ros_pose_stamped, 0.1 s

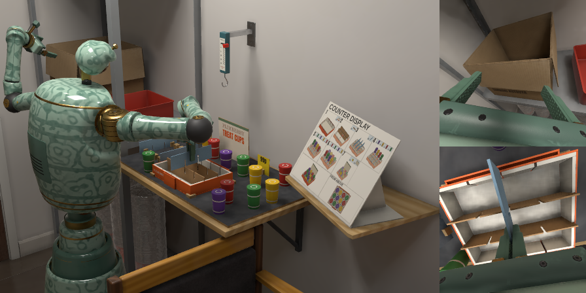R 383 -247 103, 2 0 -100, 1 -100 0, 2. L 185 631 423, 82 41 -41, 16 -83 -53, 110. Base. Camera -896 -2140 1033, 56 75 -36, 80 -60 -1
right_pose: {position: {x: 0.3833, y: -0.2468, z: 0.1035}, orientation: {x: 1.000, y: 0.005, z: 0.012, w: 0.001}}
right_gripper: {position: 0.0024}
left_pose: {position: {x: 0.1848, y: 0.6310, z: 0.4231}, orientation: {x: -0.836, y: 0.062, z: -0.467, w: 0.281}}
left_gripper: {position: 0.1100}
base: {forward: 0.0000, left: 0.0000, turn_left: 0.000}

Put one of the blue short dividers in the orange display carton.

right_pose: {position: {x: 0.3828, y: -0.2461, z: 0.0961}, orientation: {x: 1.000, y: 0.005, z: 0.013, w: 0.001}}
right_gripper: {position: 0.0000}
left_pose: {position: {x: 0.1847, y: 0.6310, z: 0.4231}, orientation: {x: -0.836, y: 0.062, z: -0.467, w: 0.281}}
base: {forward: 0.0001, left: -0.0002, turn_left: 0.000}
